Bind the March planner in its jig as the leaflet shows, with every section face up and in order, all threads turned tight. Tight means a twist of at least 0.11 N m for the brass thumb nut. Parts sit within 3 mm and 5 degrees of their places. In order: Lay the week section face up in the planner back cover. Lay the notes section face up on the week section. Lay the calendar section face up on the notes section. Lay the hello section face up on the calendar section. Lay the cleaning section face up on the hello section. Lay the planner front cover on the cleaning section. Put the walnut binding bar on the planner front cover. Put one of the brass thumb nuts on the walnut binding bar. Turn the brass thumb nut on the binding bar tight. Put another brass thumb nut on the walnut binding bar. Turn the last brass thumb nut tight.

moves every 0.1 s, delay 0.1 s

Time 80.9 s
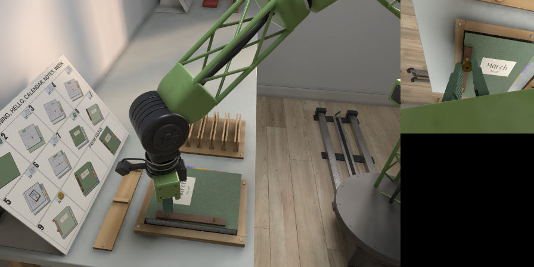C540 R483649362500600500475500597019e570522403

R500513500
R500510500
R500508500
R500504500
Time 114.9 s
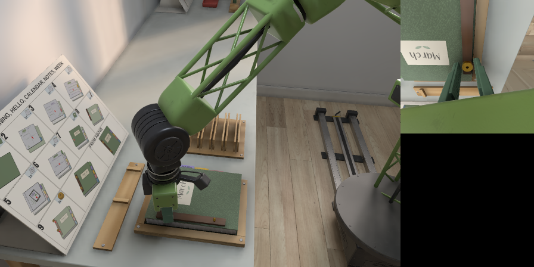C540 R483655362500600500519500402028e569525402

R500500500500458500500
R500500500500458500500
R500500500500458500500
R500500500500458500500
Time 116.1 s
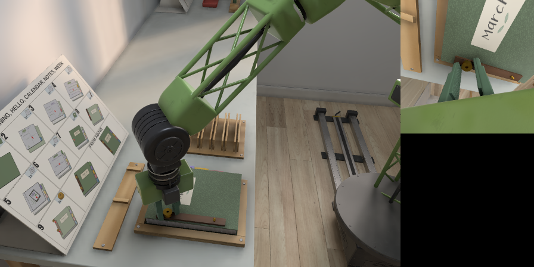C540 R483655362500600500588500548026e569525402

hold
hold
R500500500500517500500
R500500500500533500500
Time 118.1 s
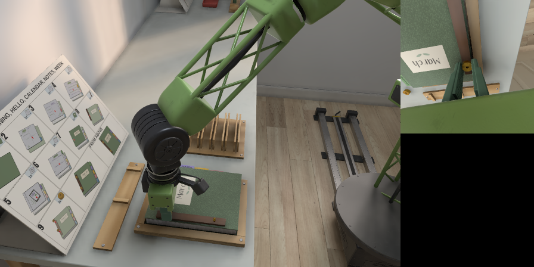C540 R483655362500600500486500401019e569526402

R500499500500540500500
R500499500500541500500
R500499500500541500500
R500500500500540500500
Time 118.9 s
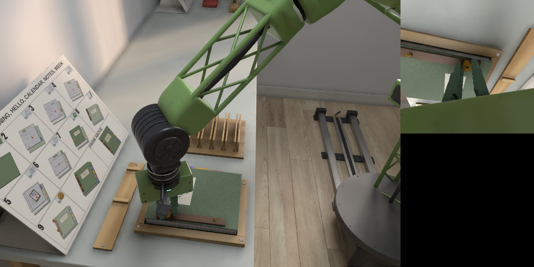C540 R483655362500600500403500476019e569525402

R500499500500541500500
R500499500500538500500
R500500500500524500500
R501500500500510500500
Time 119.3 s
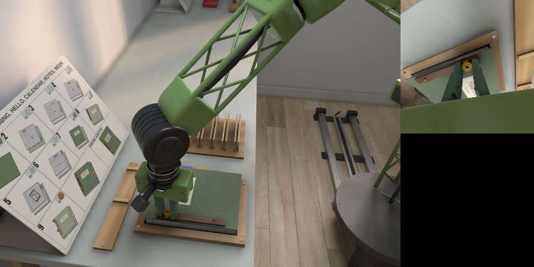C540 R483655362500600500406500533021e569525402

hold
hold
hold
R500500500500500500510
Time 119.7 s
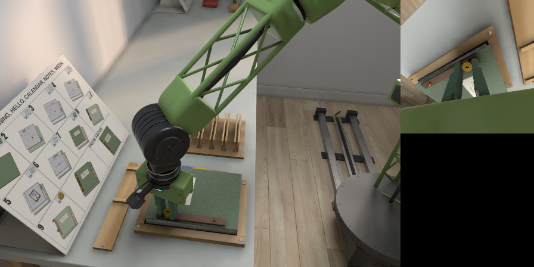C540 R483655362500600500409500541020e569525402

R500500500500500500508
hold
hold
R500494500500498500500
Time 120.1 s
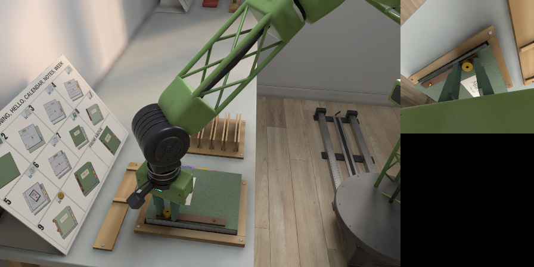C540 R483655362500600500409500541028e569525402

R500484500500495500500
R499479506500486500506
R497482516500474500500
R494488523500466500500
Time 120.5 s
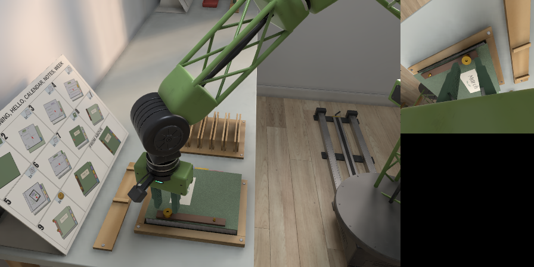C540 R483649363500600500404500527034e570522403

R494492525500463500500
R494496524500462499500
R494499523500462499500
R494499522500462500500
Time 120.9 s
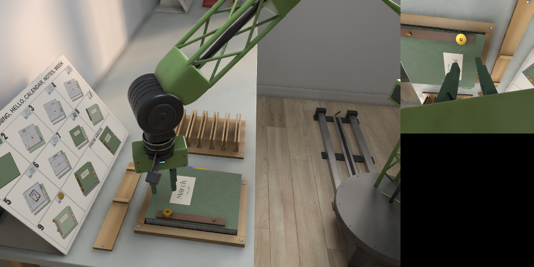C540 R480646374500600500404500473034e569519410

R495499521500462501500
R495499520500462500500
R495500519501462500500
R496501519500461500500
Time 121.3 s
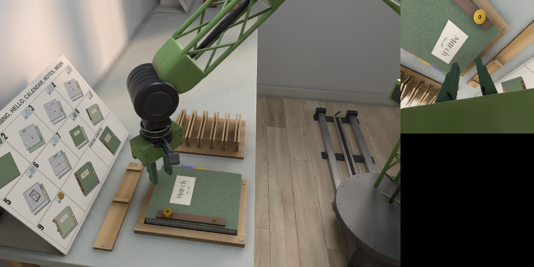C540 R478645383500600500433500426034e568518415

R496501519500461500500
R495501520500462500500
R496502518500462500500
R496502518500462500500
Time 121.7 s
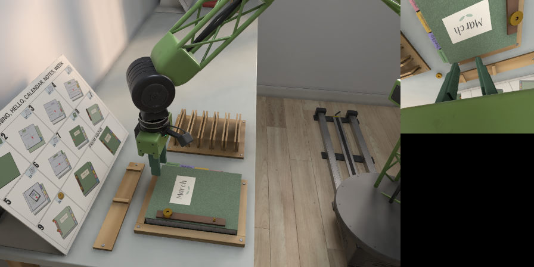C540 R476646391500600500484500401034e566517420

R495502519500462500500
R495503519500462500500
R496504519500462500500
R496504519500462500500
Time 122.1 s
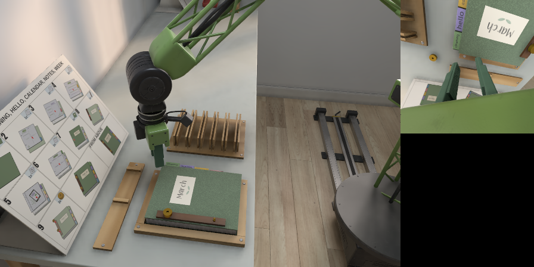C540 R474647399500600500540500408034e565518425

R495504520500462500500
R495505521500462500500
R495506521500462501500
R494506523500462501500
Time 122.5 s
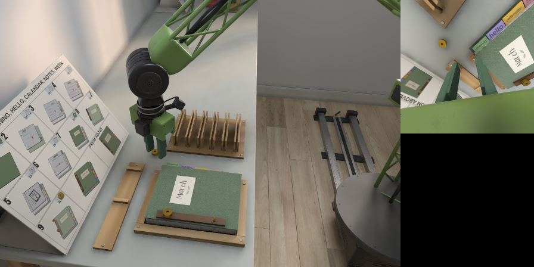C540 R472649407500600500583499444034e563518430

R494507525500462500500
R494508526500463500500
R494507525500469500500
R495505521501478500500
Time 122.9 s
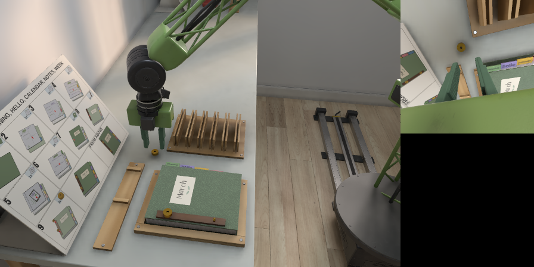C540 R469652419500600499600500500034e560520438

R497504514501488500500
R499502507500495500500
hold
hold
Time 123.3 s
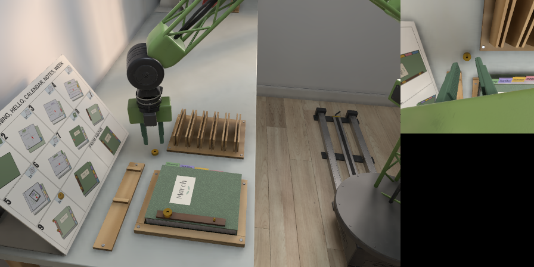C540 R468654423500600500599500511034e559521440

hold
hold
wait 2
R499512499
R499524499
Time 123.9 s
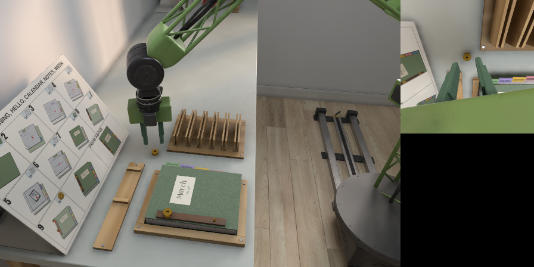C540 R468654423500600500599500511034e559521440

R499529499
R500523500500500501492
R500514500
R500507500500500500470
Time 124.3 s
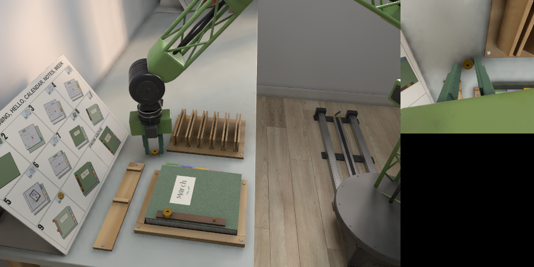C540 R468664423500600500599500511026e556527439

hold
R500501500
hold
hold
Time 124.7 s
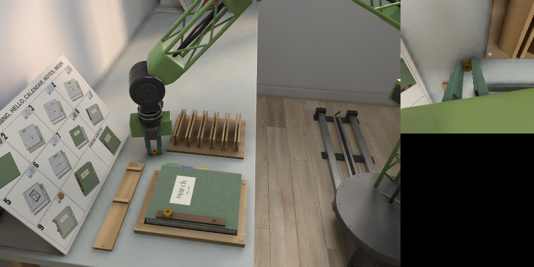C540 R468665423500600500599500511019e555528439

R500491500500499500500
R502480497500497500500
R510469485500489500500
R518466471500480500500
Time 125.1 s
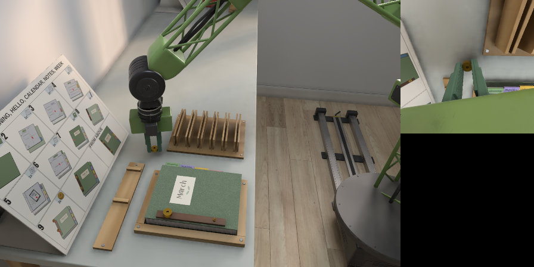C540 R469660422500600500599500515019e557526439

R524465462501472500500
R525466460500466500500
R526470460500464500500
R525474461500464499500
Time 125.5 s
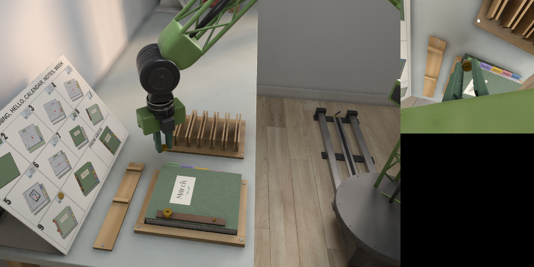C540 R479645406499600500583501556019e566513431

R525480460500464499500
R525486460500463499500
R527492459500463500500
R527499457500464500500
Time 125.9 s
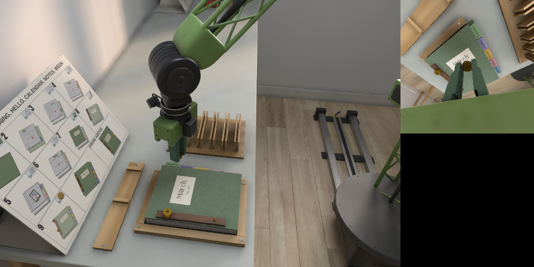C540 R490638389500600500542500591019e575505421

R528508456500464500500
R529515455500464500500
R529518455500468500500
R527518458500474499500
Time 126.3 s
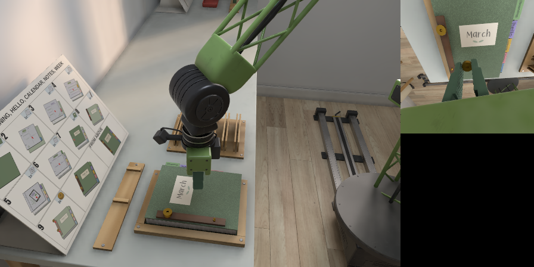C540 R502642370499600500491500600019e581503409

R520514468500483500500
R513510479499491500500
R507505490499496500500
hold
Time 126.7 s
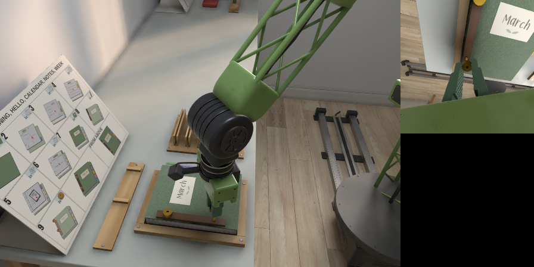C540 R509647358499600500469500595019e584505399

hold
hold
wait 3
R500507500
R500514500
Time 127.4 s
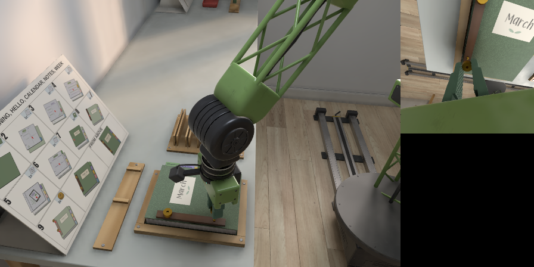C540 R510647358499600500468500595019e584506399

R500516500
R500511500
R500508500
R499508500
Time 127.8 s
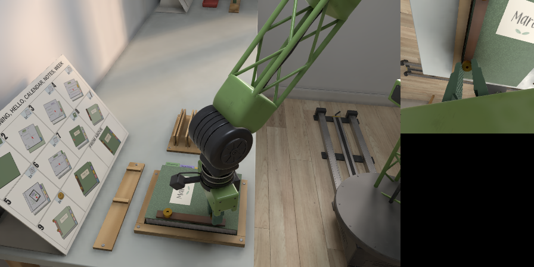C540 R510653358500600500468500595019e582509398

R500505500
hold
hold
R500501500500517500500
R500501500500534500500
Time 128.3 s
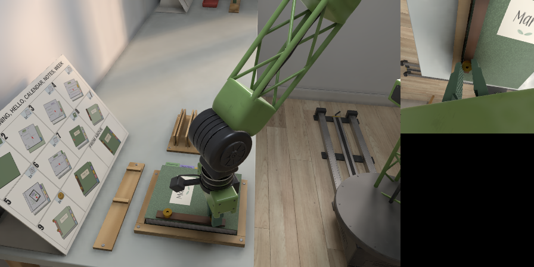C540 R510655358500600500468500595019e582510398

R500501500500542500500
R500501500500542500500
R500501500500542500500
R500501500500542500500
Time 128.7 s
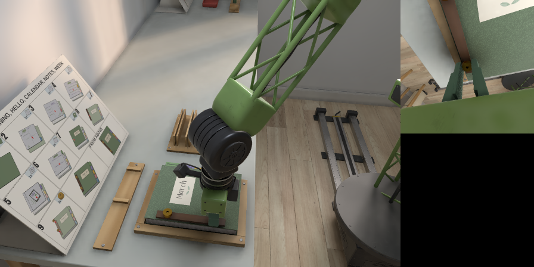C540 R510655358500600500523500597019e582510398

R500501500500542500500
R500501500500542500500
R500501500500542500500
R500501500500542500500
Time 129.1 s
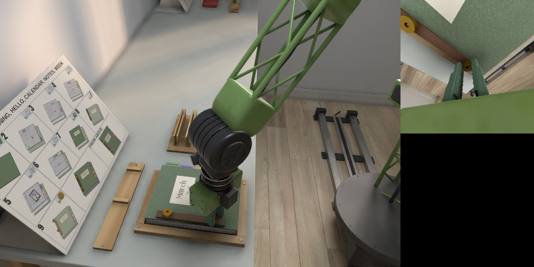C540 R510655358500600500575500566019e582510397

R500501499500542500500
R500501499500542500500
R500501500500542500500
R500501500500542500500
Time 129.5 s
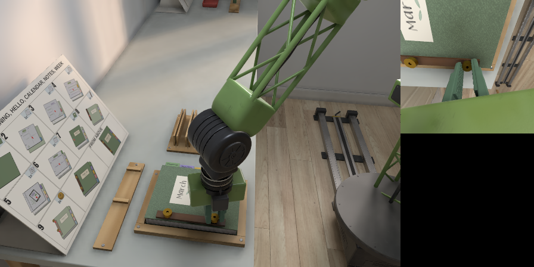C540 R510655358500600500600500509019e582510397

R500501500500542500500
R500501499500542500500
R500501499500542500500
R500501500500542500500
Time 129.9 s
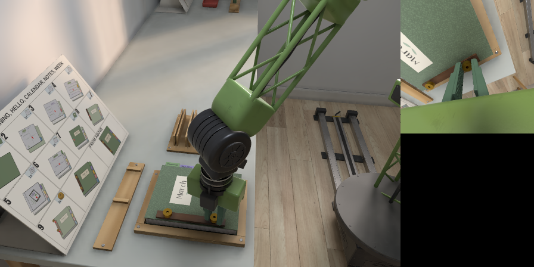C540 R510655358500600500586500449019e581510397

R500501500500542500500
R500501500500542500500
R500501500500542500500
R500501500500542500500
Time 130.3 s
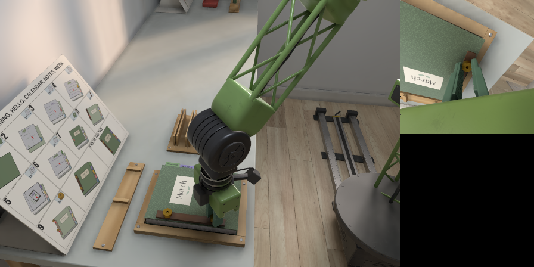C540 R510655358500600500533500406019e581510398

R500501500500542500500
R500501500500542500500
R500501500500542500500
R500501500500542500500
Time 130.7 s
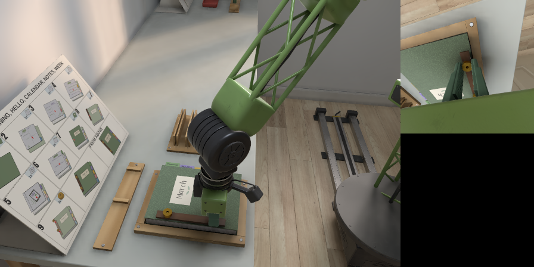C540 R510655358500600500480500402019e581510398

R500501500500542500500
R500501500500542500500
R500501500500542500500
R500501500500542500500
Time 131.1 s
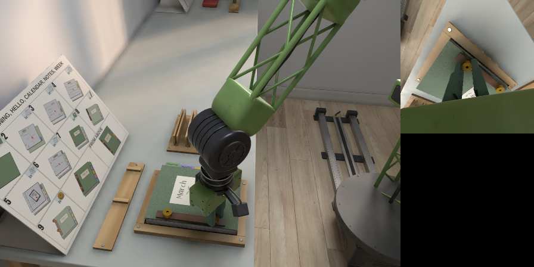C540 R510655358500600500426500432019e581510398

R500501500500542500500
R500501500500542500500
R500501500500542500500
R500500500500542500500
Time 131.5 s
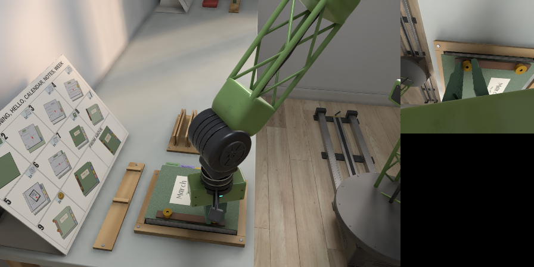C540 R510655358500600500401500488019e582510398

R500500500500542500500
R500500500500542500500
R500500500500542500500
R500500500500539500510
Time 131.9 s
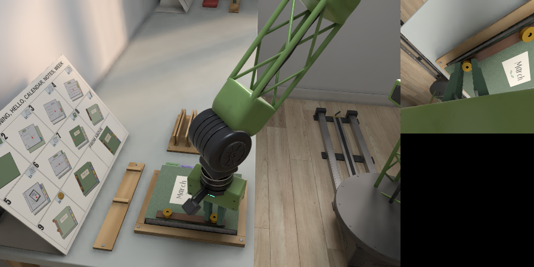C540 R510655358500600500417500555019e582510398

R500500500500525500500
hold
hold
R500500500500500500500
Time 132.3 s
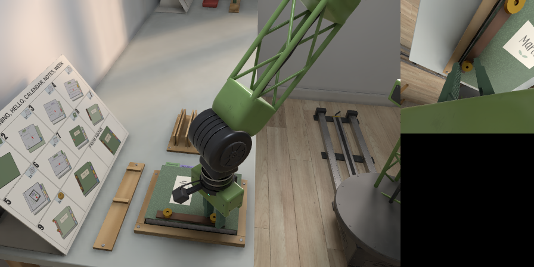C540 R510655358500600500437500577029e582510398

hold
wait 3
R500500500500483500500
R500500500500466500500
R500500500500459500500
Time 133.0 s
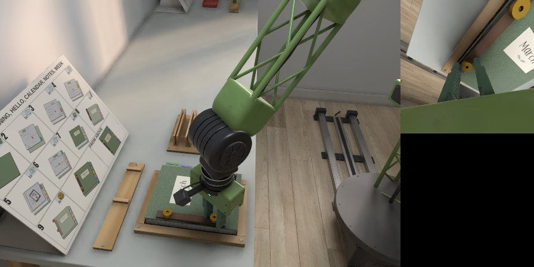C540 R510655358500600500425500566029e582510398

R500500500500459500500
R500500500500459500500
R500500500500459500500
R500500500500459500500
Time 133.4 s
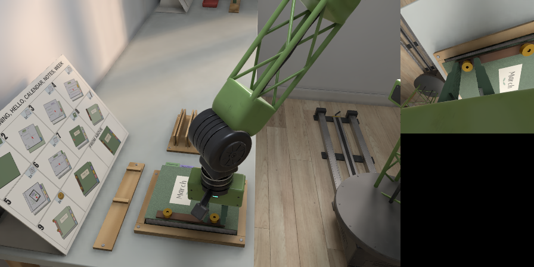C540 R510655358500600500401500511029e582510398

R500500500500459500500
R500500500500459500500
R500500500500459500500
R500500500500459500500
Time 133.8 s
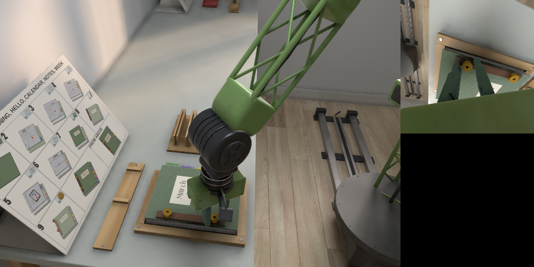C540 R510655358500600500412500452029e582510398

R500500500500459500500
R500500500500459500500
R500500500500459500500
R500500500500459500500
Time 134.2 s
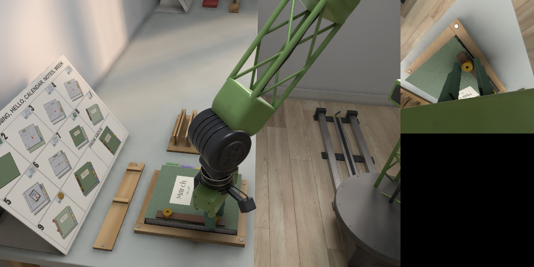C540 R510655358500600500456500410029e582510398

R500500500500459500500
R500500500500459500500
R500500500500459500500
R500500500500459500500
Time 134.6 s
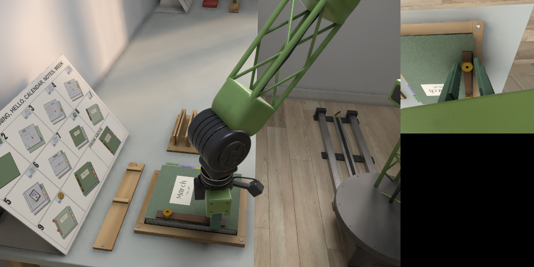C540 R510655358500600500515500401029e581510398

R500500500500458500500
R500500500500458500500
R500500500500459500500
R500500500500459500500
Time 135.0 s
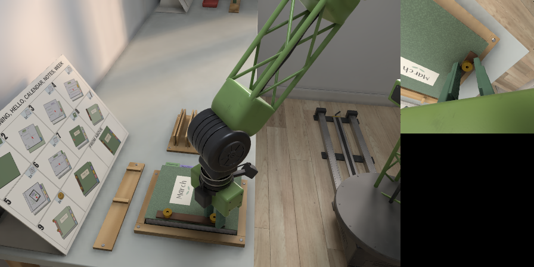C540 R510655358500600500569500428029e581510398

R500500500500459500500
R500500500500459500500
R500500500500459500500
R500500500500459500500
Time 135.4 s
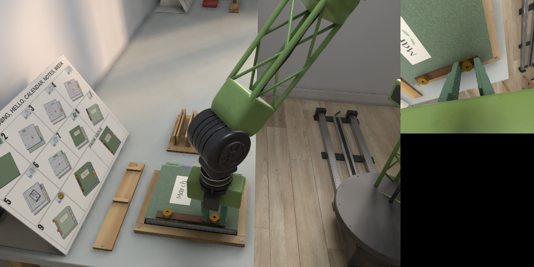C540 R510655358501600500598499481029e581510398

R500500500500459500500
R500500500500459500500
R500500500500459500500
R500500500500459500500
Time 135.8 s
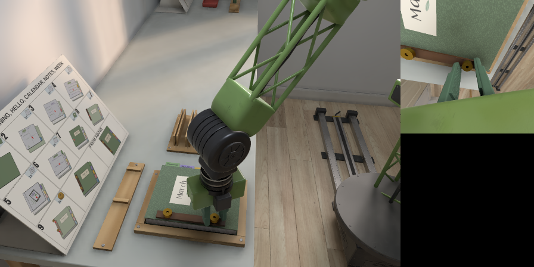C540 R510655358500600500591499540029e581510398

R500499500500459500500
R500499500500459500500
R500500500500459500500
R500501500500459500500
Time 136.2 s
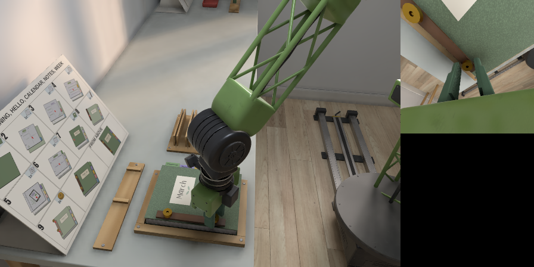C540 R510654358500600501552499586029e582510397

R500500500500462500471
R500499500500476500500
hold
hold
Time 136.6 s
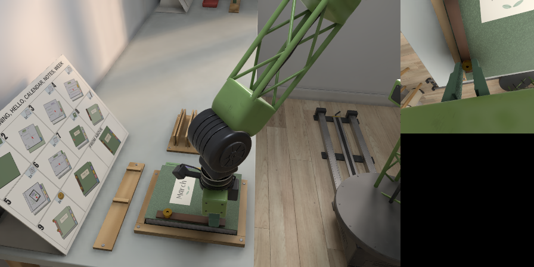C540 R510654358500600501510499599020e582510397

R500500500499500500500
hold
hold
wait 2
R500500500500517500500
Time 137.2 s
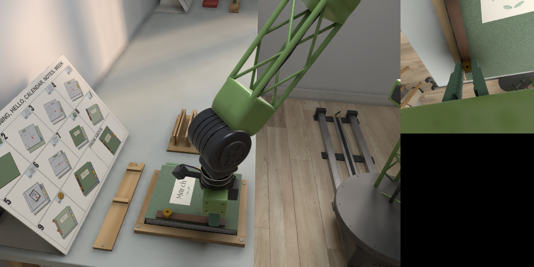C540 R510654358500600500510500599019e582510398

R500500500500534500500
R500500500500541500500
R500500500500541500500
R500500500500541500500
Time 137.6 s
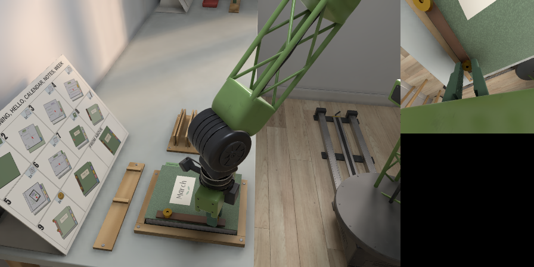C540 R510654358500600500548500588019e582510398

R500500500500541500500
R500500500500541500500
R500500500500541500500
R500500500500541500500
